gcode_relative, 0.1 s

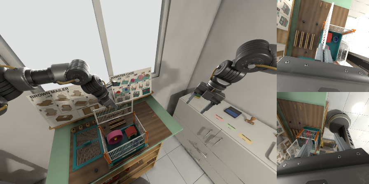R 461 -325 1247, 0 31 -95, -70 -68 -22, 70. L 544 114 1182, 16 -36 -92, -91 -42 0, 4. Base. Camera 136 -5 1619, 78 -4 -63, -6 -100 0

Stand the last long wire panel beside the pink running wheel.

T2 G91 G1 X0.4 Y-1.6 Z-1.9 A0.0 B0.0 C0.0 S0.0
